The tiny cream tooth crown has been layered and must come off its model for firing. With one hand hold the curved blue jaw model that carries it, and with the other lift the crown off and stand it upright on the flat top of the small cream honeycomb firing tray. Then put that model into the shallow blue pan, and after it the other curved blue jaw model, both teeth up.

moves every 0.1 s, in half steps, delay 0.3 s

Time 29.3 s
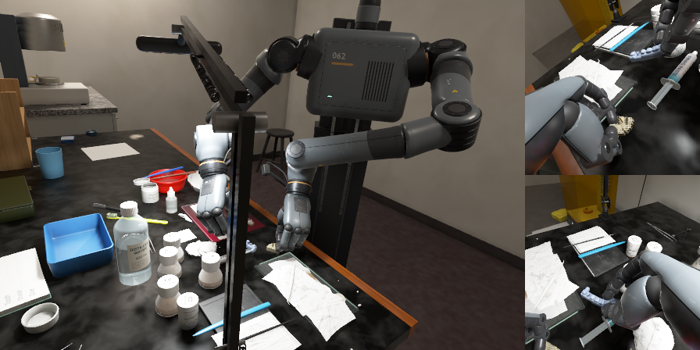C522 R489596397548588497470514405000t517537623i524556624m506544567r487542559e464556512 L513613411474596499481496598000t517465607i524447609m506456569r487459561e602532418

Lt500499500i500501499
Lt500499500i500501500
Lt500501500i500499500
Lt500502500i500498500
Lt500503500i500497500
Lt500504500i500496500
Lt500505500i501496500
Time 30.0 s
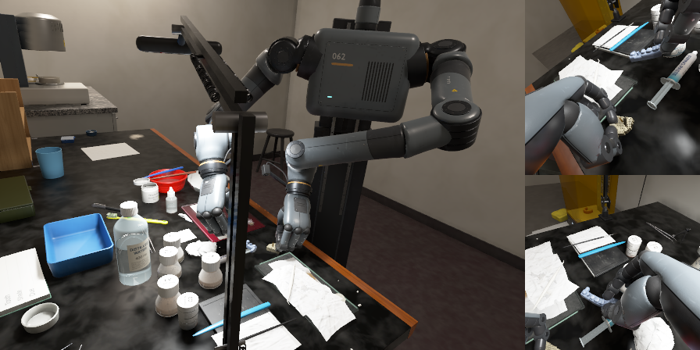C522 R489596397548588497470514405000t517537623i524556624m506544567r487542559e464556512 L513613411474596499481496598000t517465607i524447609m506456569r487459561e602532418

Lt500505501
Li500497501
Lt500501501
Lt500499501i500497501m500500506r500501506
Lt500500501i500499499
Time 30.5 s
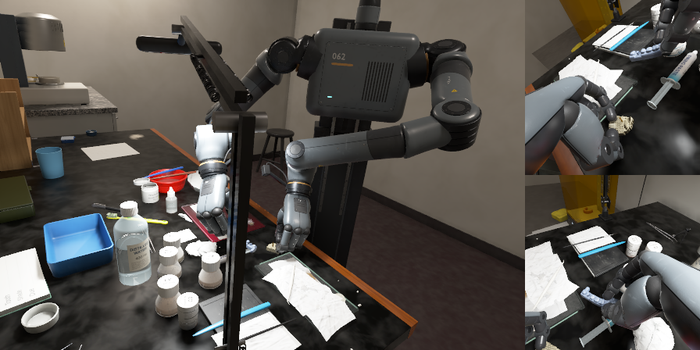C522 R489596397548588497470514405000t517537623i524556624m506544567r487542559e464556512 L513613411474596499481496598004t517470607i525442608m506456569r487459561e602532418

Lt500498500i500502499m500500502r500500502
Lm500500497r500500497
Lt500498499r500500497
Lt499499501i500498501m500500503r500501502
hold
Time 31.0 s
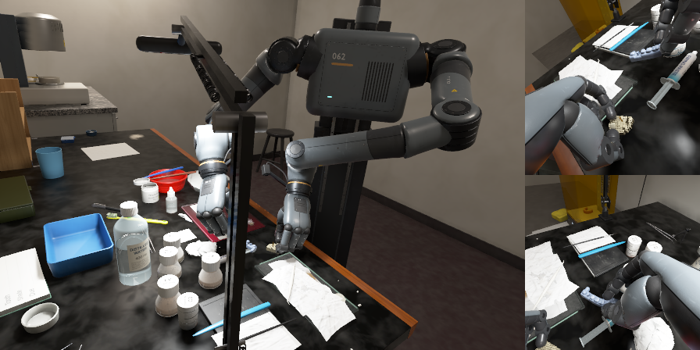C522 R489596397548588497470513405000t517537623i524556624m506544567r487542559e464556512 L513613411474596499481496598005t518470607i525441608m506456574r487460566e602532418

R496498502500502500500 Lr500500503
R476488508500510500500 L500496500t500500501
R451478517500520500500 L501490499t500500501
R430472525500528500500 L500478500
R418470527500532500500 L503466503500502500500
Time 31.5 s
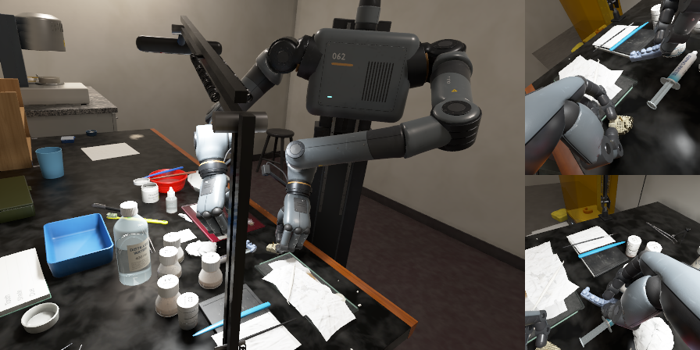C522 R489596397548588497470513406000t517537623i524556624m506544567r487542559e464556512 L513613411474596499481496598002t517467607i525440609m506456575r487460566e602532418

R413472529500534500500i499495499 L516462506501514501500
R409476530500536500500i499496499 L533462511503526506500
R412478530499536501500t501505499i499495498m500500499 L550474516505532507500
R413480529499536501500t501506499i499494498r500500499 L559484522505536507500
R409484522500536500500t502508498i500493497m500501498 L562490524505536507500
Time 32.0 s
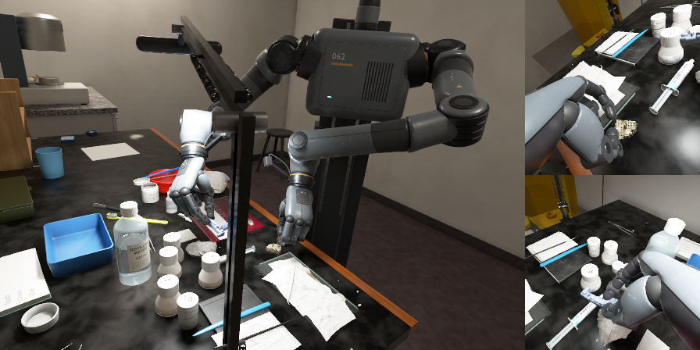C522 R470590403546587485447514416000t517537623i524556624m506544567r487542559e464554521 L515606412473596500485496599003t517467608i525440609m506456575r487460567e605528415

R406490514501536501500t502507498i500494498r500501498 L560492526506536508500
R407496498501536501500t502505498i500495498 L559492525506536508500
R410500485500536500500t502506498i500494498m500500499 L560490523506538505500
R413504474500536500500t502507498i499493498 L560490523506538505500
R415506462499536501500t502508498i499491497 L560490523505536507500
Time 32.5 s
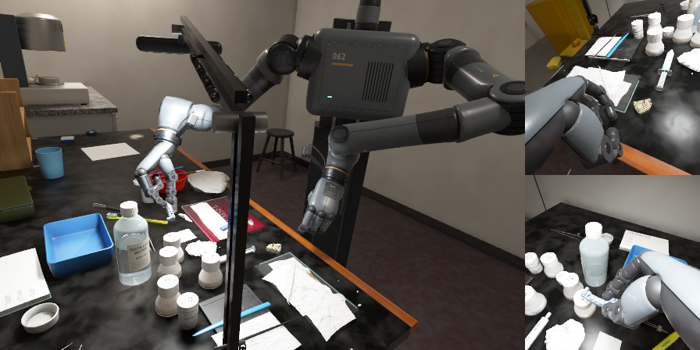C522 R445585409539587471422514438000t517537623i524555624m506545565r487542558e466554526 L529601418469594513518492598003t517467608i525440609m506456575r487460567e627519410

R416512455499536501500t502510497i499490496 L558492523505534507500
R420518456500536503500 L550494519506530505500
R425526461501536501500t502511497i499490496m500500499 L530496512504518504500
R433534463500532500500t503511497
R449538472499524501500
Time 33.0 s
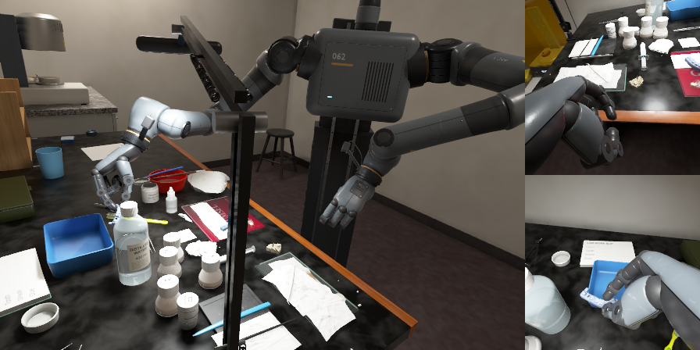C522 R421587401528587460407514467000t517537623i524555624m506545564r486543557e464556512 L545599424470592527550491586003t517467608i525440609m506456575r487460567e646507413

R465534482500514503500e500496467
R484520491
L501500501
Rt503509497i499491496
R500498500500502500500t503505498i499495498
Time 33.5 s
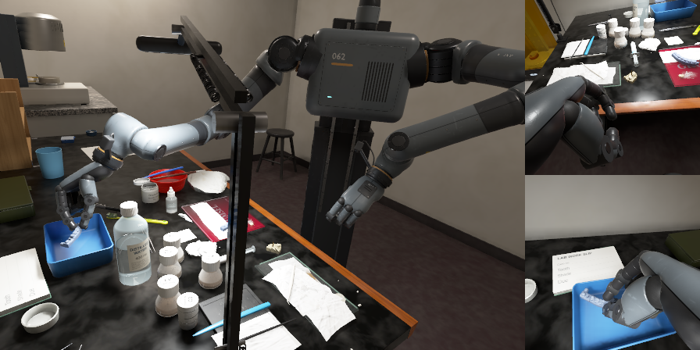C522 R404595393517588455401514490000t516538623i524555624m506545563r486543557e464556497 L549598426471590531557490582003t517467608i525440609m506456575r487460567e650504414

Rt503504499i499496499m500500502r500500501
R500500500r500499502
R500504500m500500503
R499518499500498500500
R497536497
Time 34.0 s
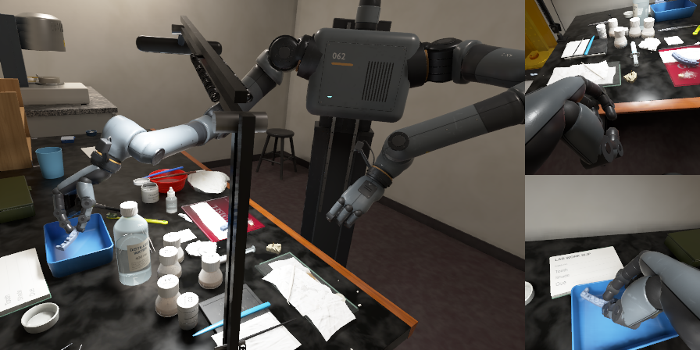C522 R404596392516588455401514492000t517537623i524556625m506545563r486543557e464556496 L549598426471590531557490582003t517467608i525440609m506456575r487460567e650504414

R499544499
R500544500
R500534500
R500522500
R500516500
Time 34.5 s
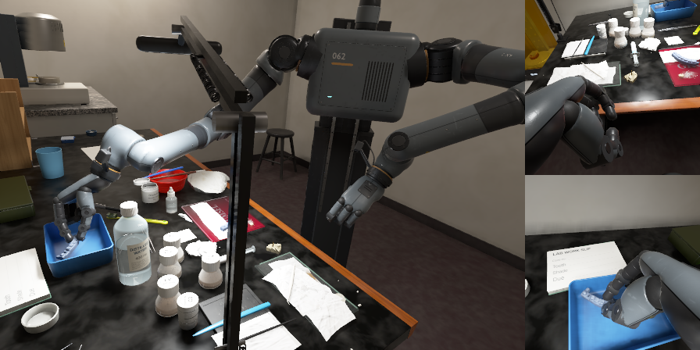C522 R403602392516588455401514491000t517537623i524556625m506545566r487542559e465557495 L549598426471590531557490582003t517467608i525440609m506456575r487460567e650504414

R501514501
R501508501
hold
R500500500
hold
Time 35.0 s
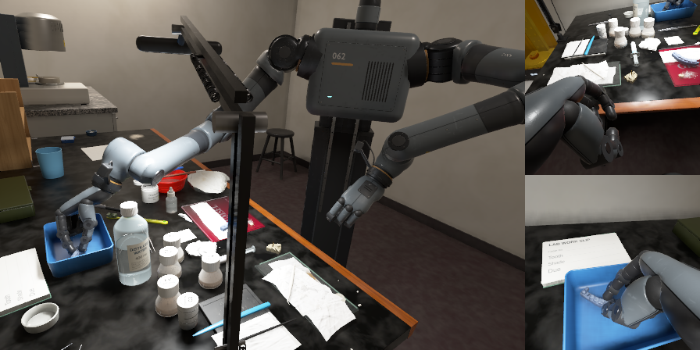C522 R404609392516588455401514491000t517537623i524556625m506545566r487542559e467558494 L549598426471590531557490582003t517467608i525440609m506456575r487460567e650504414

R500500500
R500504500
R500506500
hold
hold
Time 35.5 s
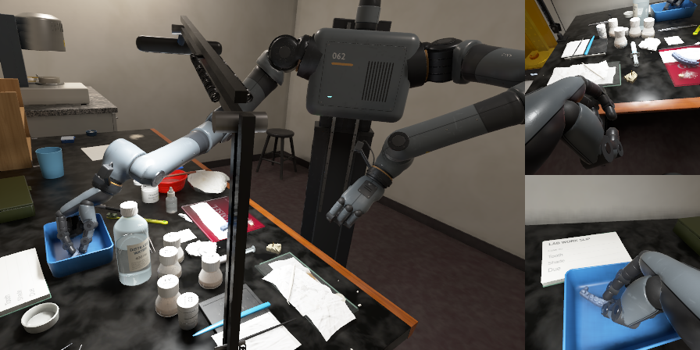C522 R404609392516588455401514491000t517537623i524556625m506545566r487542559e467558494 L549598426471590531557490582003t517467608i525440609m506456575r487460567e650504414

hold
R500502500
R500504500
R500504500
hold
hold
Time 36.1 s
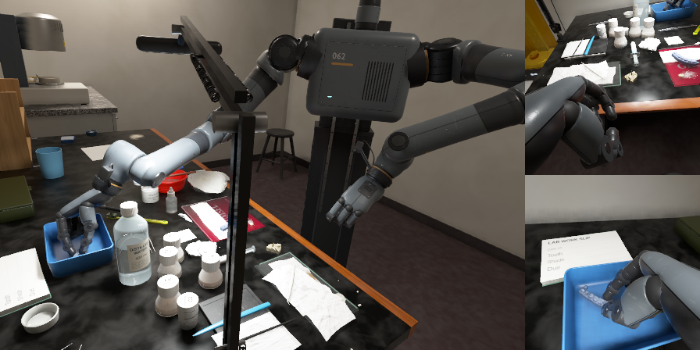C522 R404610392516588455401514491000t517537623i524556625m506545566r487542559e467558494 L549598426471590531557490582003t517467608i525440609m506456575r487460567e650504414

Rt500502499i500498499
Rt500499500i500499500
Ri500501500
Rt500499500i500502500
Rt500498500i500503500
Rt500497500i500503500
Rt500492500i501509500m500499503r500499503
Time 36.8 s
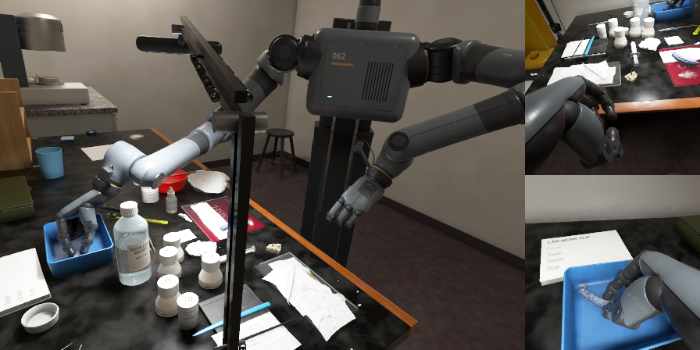C522 R403610392516588455401514491000t517535623i524556625m506545566r487542559e467558493 L549598426471590531557490582003t517467608i525440609m506456575r487460567e650504414

Rt500492500i501509500m500499505r500499505
Rm500500506r500499505
Rm500500505r500499505
hold
Rm500500502
